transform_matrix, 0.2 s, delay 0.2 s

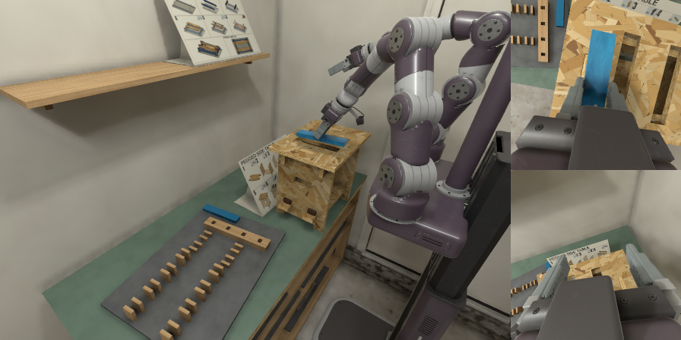R 446 -263 1466, 83 -14 -53, -17 -99 0, 94. L 402 -50 1265, 46 0 -89, 3 -100 1, 39. Base. Camera 26 868 1678, 52 -68 -52, -80 -60 0
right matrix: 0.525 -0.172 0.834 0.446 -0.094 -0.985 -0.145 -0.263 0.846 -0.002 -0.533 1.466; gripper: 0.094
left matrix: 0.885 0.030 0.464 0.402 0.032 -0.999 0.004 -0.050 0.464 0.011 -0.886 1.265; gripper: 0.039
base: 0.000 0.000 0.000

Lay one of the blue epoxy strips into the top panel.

right matrix: 0.524 -0.171 0.834 0.446 -0.093 -0.985 -0.144 -0.263 0.847 -0.003 -0.532 1.466
left matrix: 0.895 -0.016 0.445 0.399 -0.002 -1.000 -0.030 -0.074 0.445 0.026 -0.895 1.267; gripper: 0.029
